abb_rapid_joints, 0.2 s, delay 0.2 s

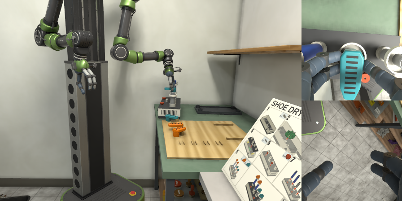R joints -1 -46 139 0 -111 1, 197 -222 238, 37 0 -93, 93 0 37, 60, tips 0 -39 145, 12 38 146, -12 38 146. L joints 62 -20 114 40 -104 61, 273 402 182, 18 12 -98, 51 -86 -1, 28, tips 0 23 144, 12 -23 145, -12 -22 145. Torso joints 839. Base. Camera 1068 -802 396, -62 76 -21, 77 64 1
T_ROB_R: MoveAbsJ [-0.7,-45.8,138.6,0.3,-111.1,0.8], vmax, fine, tool0;
T_ROB_R: g_MoveTo 59.6;
T_ROB_R: Set_thumb [0.0,-39.1,145.1];
T_ROB_R: Set_index [11.5,37.6,146.3];
T_ROB_R: Set_middle [-11.5,37.6,146.3];
T_ROB_L: MoveAbsJ [61.7,-20.4,113.9,40.4,-103.6,60.6], vmax, fine, tool0;
T_ROB_L: g_MoveTo 28.5;
T_ROB_L: Set_thumb [0.0,22.9,143.9];
T_ROB_L: Set_index [11.5,-23.2,145.4];
T_ROB_L: Set_middle [-11.5,-22.1,145.3];
Set_torso [838.7];
Set_base [0.0,0.0,0.0];

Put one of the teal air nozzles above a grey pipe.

T_ROB_R: MoveAbsJ [-1.2,-45.7,138.9,0.4,-111.5,1.3], vmax, fine, tool0;
T_ROB_R: g_MoveTo 60.0;
T_ROB_R: Set_thumb [0.0,-39.6,144.9];
T_ROB_R: Set_index [11.5,37.4,146.4];
T_ROB_R: Set_middle [-11.5,37.4,146.4];
T_ROB_L: MoveAbsJ [61.7,-20.3,113.3,40.2,-103.7,60.7], vmax, fine, tool0;
T_ROB_L: g_MoveTo 15.1;
T_ROB_L: Set_thumb [0.0,22.8,144.7];
T_ROB_L: Set_index [11.5,-22.3,145.5];
T_ROB_L: Set_middle [-11.5,-21.2,145.4];
Set_torso [837.5];
